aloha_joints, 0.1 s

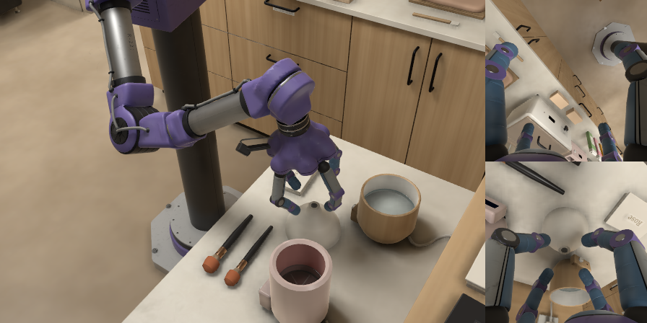R joints 26 35 99 99 -146 -1, 602 -441 114, 19 6 -98, 38 91 13, 77, tips 0 -49 178, 48 0 178, 0 48 178, -47 0 178. L joints -1 137 118 -70 81 -93, 444 406 319, 0 0 -100, 0 -100 0, 195, tips 0 110 179, 110 0 179, 0 -110 179, -110 0 179. Camera 847 -1132 916, -36 62 -69, 89 45 -6
[-0.024, 2.394, 2.054, -1.223, 1.420, -1.631, 1.00, 0.000, 0.110, 0.179, 0.110, 0.000, 0.179, 0.000, -0.110, 0.179, -0.110, 0.000, 0.179, 0.455, 0.619, 1.728, 1.736, -2.545, -0.014, 0.39, 0.000, -0.049, 0.178, 0.048, 0.000, 0.178, 0.000, 0.048, 0.178, -0.047, 0.000, 0.178]

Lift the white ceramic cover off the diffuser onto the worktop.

[-0.024, 2.394, 2.055, -1.224, 1.421, -1.631, 1.00, 0.000, 0.110, 0.179, 0.110, 0.000, 0.179, 0.000, -0.110, 0.179, -0.110, 0.000, 0.179, 0.445, 0.698, 1.827, 1.855, -2.577, 0.088, 0.41, 0.000, -0.049, 0.178, 0.050, 0.000, 0.179, 0.000, 0.050, 0.178, -0.049, 0.000, 0.178]
